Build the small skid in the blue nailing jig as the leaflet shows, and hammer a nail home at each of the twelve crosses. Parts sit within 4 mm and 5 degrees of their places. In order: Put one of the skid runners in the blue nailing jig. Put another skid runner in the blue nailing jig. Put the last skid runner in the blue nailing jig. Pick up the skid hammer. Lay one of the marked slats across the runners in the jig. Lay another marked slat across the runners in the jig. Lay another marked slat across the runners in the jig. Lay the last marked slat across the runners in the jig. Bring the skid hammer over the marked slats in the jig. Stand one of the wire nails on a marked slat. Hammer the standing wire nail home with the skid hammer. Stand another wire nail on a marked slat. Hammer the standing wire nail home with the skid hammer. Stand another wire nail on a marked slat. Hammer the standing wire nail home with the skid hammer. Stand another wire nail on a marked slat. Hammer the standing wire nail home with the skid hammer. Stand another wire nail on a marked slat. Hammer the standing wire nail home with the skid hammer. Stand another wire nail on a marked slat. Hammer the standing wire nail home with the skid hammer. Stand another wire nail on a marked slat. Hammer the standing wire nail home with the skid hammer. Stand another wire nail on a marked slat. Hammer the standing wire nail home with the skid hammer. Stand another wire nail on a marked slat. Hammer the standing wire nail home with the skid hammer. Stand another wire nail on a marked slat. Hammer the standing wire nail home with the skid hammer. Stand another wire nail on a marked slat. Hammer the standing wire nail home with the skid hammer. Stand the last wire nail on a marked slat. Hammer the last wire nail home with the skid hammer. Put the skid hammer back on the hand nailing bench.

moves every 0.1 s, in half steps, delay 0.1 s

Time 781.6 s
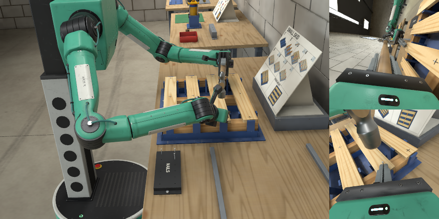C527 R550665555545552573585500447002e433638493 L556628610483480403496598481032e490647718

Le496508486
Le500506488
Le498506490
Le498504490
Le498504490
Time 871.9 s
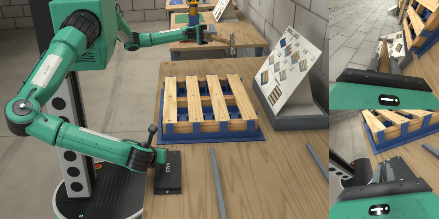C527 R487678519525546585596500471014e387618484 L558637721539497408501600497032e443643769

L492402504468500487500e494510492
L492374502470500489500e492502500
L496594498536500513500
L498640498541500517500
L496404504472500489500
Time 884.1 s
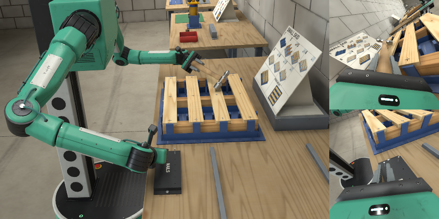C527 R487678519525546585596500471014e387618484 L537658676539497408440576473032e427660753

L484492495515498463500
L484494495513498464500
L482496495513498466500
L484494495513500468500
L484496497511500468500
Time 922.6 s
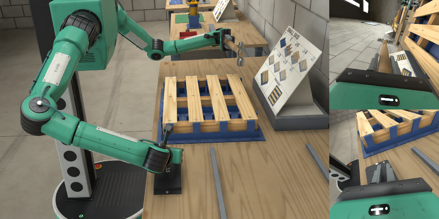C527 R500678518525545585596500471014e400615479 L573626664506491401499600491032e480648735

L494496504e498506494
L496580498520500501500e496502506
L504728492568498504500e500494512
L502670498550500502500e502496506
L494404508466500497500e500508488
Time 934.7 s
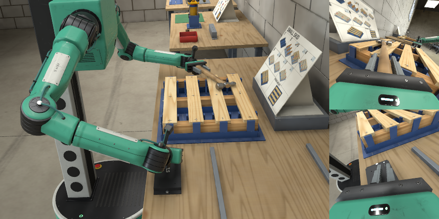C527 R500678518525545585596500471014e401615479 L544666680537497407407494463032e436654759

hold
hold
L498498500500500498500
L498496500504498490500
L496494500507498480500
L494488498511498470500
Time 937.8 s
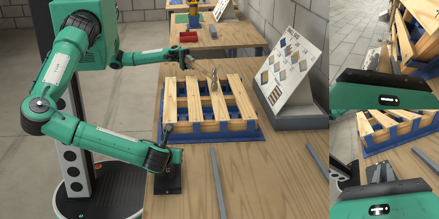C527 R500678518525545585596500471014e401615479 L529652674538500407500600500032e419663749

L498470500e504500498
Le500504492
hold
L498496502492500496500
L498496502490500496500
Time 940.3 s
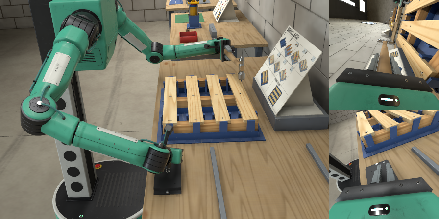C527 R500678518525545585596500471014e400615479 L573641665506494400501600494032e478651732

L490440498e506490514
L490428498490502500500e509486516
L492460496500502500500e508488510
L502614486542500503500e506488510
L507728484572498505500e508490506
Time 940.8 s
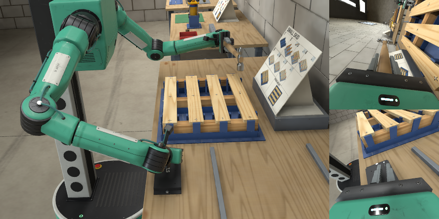C527 R500678518525545585596500471014e400615479 L572632664506499400501600499032e479649736

L500552500512500502500e502502498
L490350514458500499500e500504496
L496468504510500500500e506488512
L502656492564500502500
L498554502520500503500
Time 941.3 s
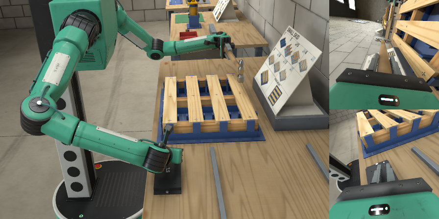C527 R499678518525545585596500471014e401615479 L573647662505515401499599515033e480648736

L495348516456500500500
L498468506500500500500e504492508
L502658492556500502500e510484510
L498552502514500504500e500498504
L493322518446500498500e500506492
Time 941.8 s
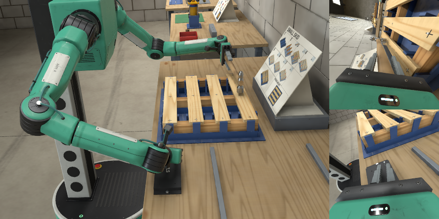C527 R499678518525545585596500471014e400615479 L573654662505522403498598522045e480647736

L489316520450500496500e502502494
L490412510
hold
hold
L498496502494500500500
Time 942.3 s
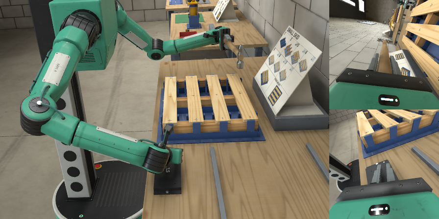C527 R500678518525545585596500471014e400615479 L572627664506496400500600496032e480648736

L496494502490500500500
L496492506
L498494508492500498500
L504578500520500499500
L510728486566500502500
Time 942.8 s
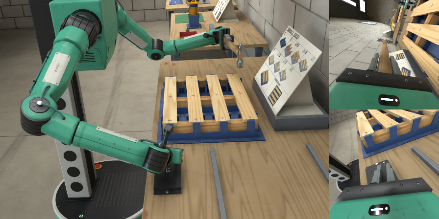C527 R500678518525545585596500471014e400615479 L573628665506497400500600497032e480648736

L504668492548500502500
L492406510466500499500e500502500
L492372512466500499500e500494510
L500590496536500501500
L502634494542500503500
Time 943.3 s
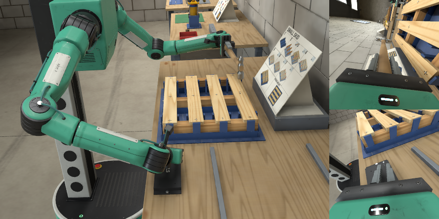C527 R500678518525545585596500471014e401615479 L573640664506508401500600508031e480648737

L496406512470500499500
L494374514466498499500
L500590496536500501500
L500634492542500503500
L496406510470500499500e502498502
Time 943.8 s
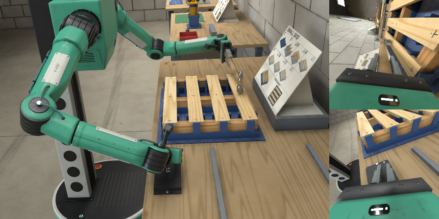C527 R499678518526545585596500471014e401615479 L574653663505521402499598521043e480648736

L491292520440500498500e504496502
L489358518464502497500e506494500
L492456510488500496500e504500496
Le504502496
hold
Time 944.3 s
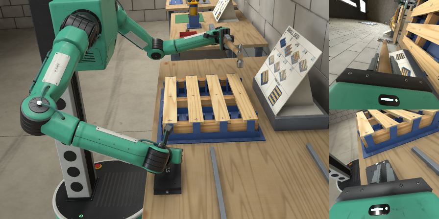C527 R500678518525545585596500471014e400615479 L573626665506495400501600495032e480648736

L498494502494500500500
hold
L496494500
L496520498500500500500
L504650486540500503500
L507740482570500504500
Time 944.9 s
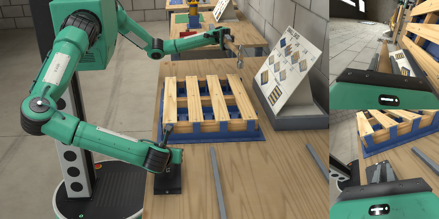C527 R500678518525545585596500471014e400615479 L573628665506497400500600497032e480648737

L500552498512500502500
L490350514458500499500
L498464504504498500500e507482520
L502656490558500500500e513476520
L498552502516500501500e502494508
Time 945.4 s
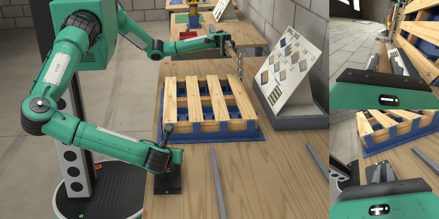C527 R500678518525545586596500471014e401615479 L574639663506507400500600507032e480648736

L495346518454500500500e500504496
L496468506500500500500e504494506
L502656490556500500500e512488504
L498552498514500502500e502498502
L493320518444500498500e500506492
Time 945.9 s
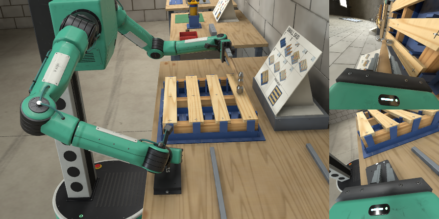C527 R499678518525545585596500471014e401615479 L574652663506521402500598521042e480647737

L489314522450500498500e502502494
L490410514e506498494
L494496504496500500500e502502494
L500498502e504502494
Le504502494
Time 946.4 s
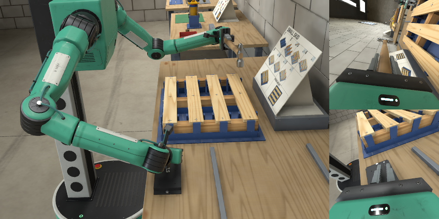C527 R500678518525545585596500471014e400615479 L573626665506495400501600495032e480647736

L496494502494500500500e504504492
Le504504490
L498492500
L500516496500500500500
L506648486542500503500
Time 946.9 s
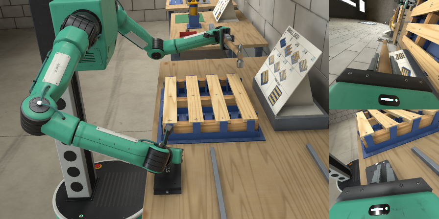C527 R500678518525545585596500471014e400615479 L573626665506495400500600495032e480647737

L505742484572500504500
L498552500512500502500
L490348514458500499500
L496468504512498500500e507482520
L502656492564500500500e511478522
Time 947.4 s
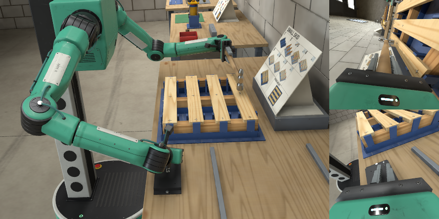C527 R500679518525545585596500471014e401615479 L574638664505503400499600503033e480649735

L498550502518500501500e502494508
L495346516454500500500e500504496
L496468504498500500500e502494506
L500656492554500500500e508488506
L496550502514500504500
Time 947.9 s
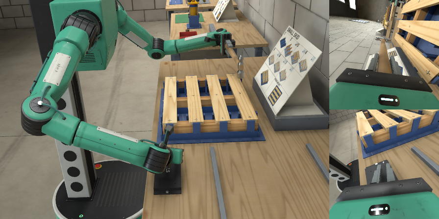C527 R500678518525545586596500471014e401615479 L574639663506511401501599511033e481647737

L493346516454500500500
L498470504500500500500
L502656492556500500500e510486508
L496552502514500502500e500496508
L493320522444500500500e500504496
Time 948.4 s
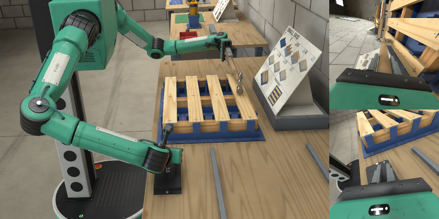C527 R499678518525545585596500471014e400615479 L574652662506524403500597524043e481647737

L491314522450500498500
L492412512478502497500
hold
hold
L498496502492498498500
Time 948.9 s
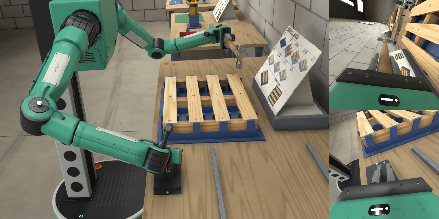C527 R500678518525545585596500471014e400615479 L573626665505498400500600498032e481647736

hold
L496494502490500500500
L500492504
L506578496518500501500
L507728482566500502500
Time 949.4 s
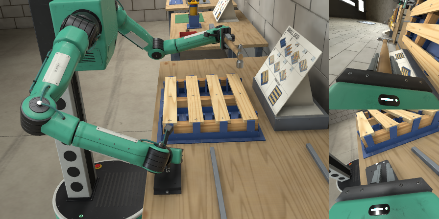C527 R500678518525545585596500471014e400615479 L573626665506496400500600496032e481647736

L502672490548500502500e502494508
L494402510466500499500
L492374514464500499500
L498592496534500501500
L500636494542500503500
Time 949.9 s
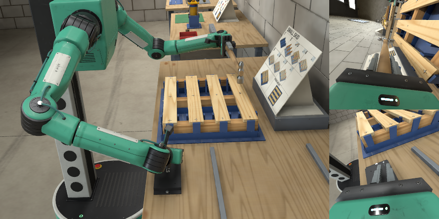C527 R500678518525545585596500471014e401615479 L574636664506506400500600506032e481647737

L496402514468500499500
L495376516466500499500
L498592498538500501500e509482518
L498634494544500500500e505486516
L496402514470500499500
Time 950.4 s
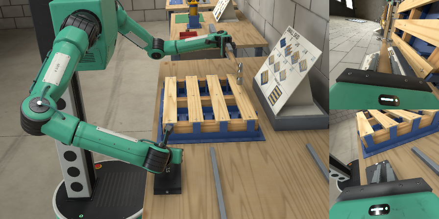C527 R499678518525545585596500471014e401615479 L574648663506519402499598519033e481647737

L491292520440500498500
L491358518464500497500
L492456508488500498500
L498496504
hold
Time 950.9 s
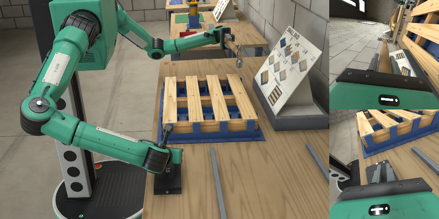C527 R499678518525545585596500471014e400615479 L573626666506496400500600496032e480647736

hold
hold
L496490502
L498492502492500500500
hold
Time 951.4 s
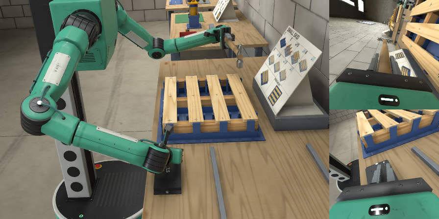C527 R500678518525545585596500471014e400615479 L573625666506497400500600497032e481647737

hold
L496494502
hold
L498494500492500500500
L500520498500500502500
